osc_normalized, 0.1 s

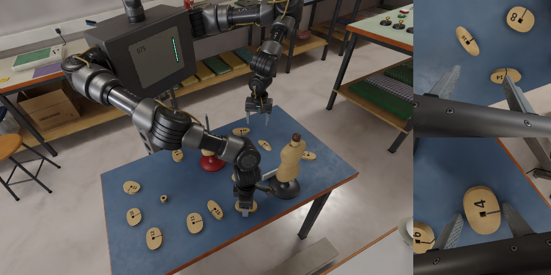R 613 -74 13, 0 0 -100, 61 -79 0, 69. L 431 241 122, 0 0 -100, -87 -50 0, 73. Base. Camera 861 -409 809, -56 44 -71, 70 71 -11

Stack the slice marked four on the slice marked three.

[0.000, 0.000, 0.000, 0.000, 0.000, 0.000, 0.06, 0.000, 0.000, 0.000, 0.000, 0.000, 0.000, -0.32, 0.000, 0.000, 0.000]
